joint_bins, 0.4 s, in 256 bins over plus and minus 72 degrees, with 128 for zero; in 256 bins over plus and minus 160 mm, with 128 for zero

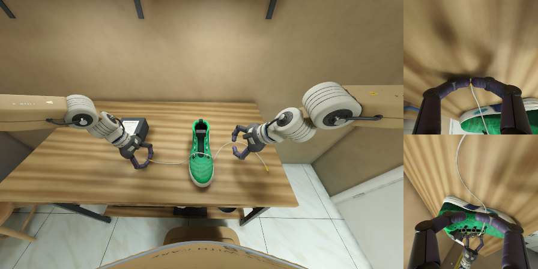R joints 100 40 -103 121 -50 -18 -19, 427 -122 102, 39 42 -82, -91 0 -42, 15, tips 0 -16 130, 0 15 131. L joints 100 40 -125 95 -41 17 -48, 412 226 3, -1 -38 -92, 96 -25 9, 1, tips 0 9 129, 0 -9 130. Torso joints 454. Base. Head 0 48. Camera 105 0 521, 67 0 -75, 0 -100 0

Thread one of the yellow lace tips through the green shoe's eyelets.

128 128 128 128 128 128 128 31 128 128 128 128 128 128 128 128 128 128 128 128 128 0 128 128 128 128 128 128 128 128 128 128 128 128
